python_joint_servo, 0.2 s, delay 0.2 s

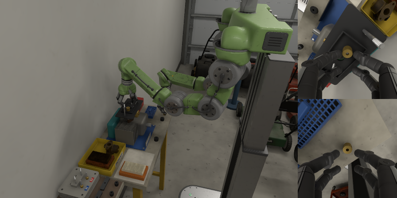R joints 12 -35 71 57 140 126 -106, 384 -243 902, -12 10 -99, -64 -77 0, 28, tips 19 -22 147, 18 22 147, -18 22 147, -18 -22 147. L joints -18 11 51 59 125 148 -4, 562 21 1082, 9 -12 -99, 81 59 0, 21, tips 18 19 146, 18 -19 146, -18 -18 146, -18 18 146. Torso joints 838. Base. Camera 156 1040 1771, 23 -83 -51, -96 -27 0
right.servo_j([0.210, -0.608, 1.241, 0.987, 2.448, 2.191, -1.852])
right.gripper.move(0.028)
right.move_thumb(0.019, -0.022, 0.147)
right.move_index(0.018, 0.022, 0.147)
right.move_middle(-0.018, 0.022, 0.147)
right.move_ring(-0.018, -0.022, 0.147)
left.servo_j([-0.309, 0.187, 0.882, 1.026, 2.188, 2.579, -0.066])
left.gripper.move(0.021)
left.move_thumb(0.018, 0.019, 0.146)
left.move_index(0.018, -0.019, 0.146)
left.move_middle(-0.018, -0.018, 0.146)
left.move_ring(-0.018, 0.018, 0.146)
torso.move(0.838)
base.move(0.000, 0.000, 0.000)

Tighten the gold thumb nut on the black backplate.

right.servo_j([0.210, -0.612, 1.252, 0.977, 2.451, 2.185, -1.848])
left.servo_j([-0.325, 0.187, 0.822, 1.094, 2.167, 2.533, 0.367])
left.gripper.move(0.016)
left.move_thumb(0.018, 0.018, 0.146)
left.move_index(0.018, -0.017, 0.147)
left.move_middle(-0.018, -0.011, 0.146)
left.move_ring(-0.018, 0.011, 0.146)
